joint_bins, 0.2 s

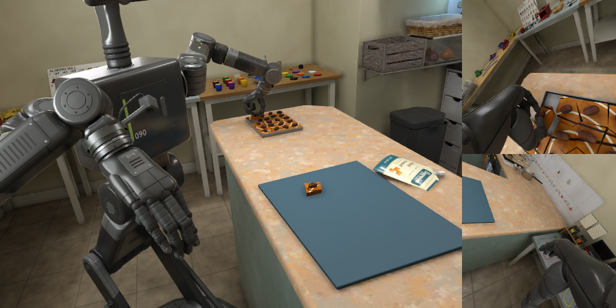R joints 66 64 -41 130 -113 97 -127, 399 -266 1133, 0 0 -100, 100 0 0, 96, tips 15 -12 123, 21 106 124, 4 106 125, -13 107 122, -28 104 102. L joints 77 129 -105 95 81 -98 156, -73 668 948, 0 0 -100, 99 17 0, 3, tips 18 -33 107, 18 -57 108, 6 -45 63, -10 -43 56, -22 -41 51. Torso joints 354. Base. Camera 781 -538 1458, -58 69 -42, 79 60 -10

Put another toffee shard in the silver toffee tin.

128 128 128 128 128 128 128 255 128 128 128 128 128 128 128 128 128 128 128 128 128 128 128 128 127 128 129 128 128 129 0 128 128 128 128 128 128 128 128 128 128 128 128 128 128 128 128 128 128 128
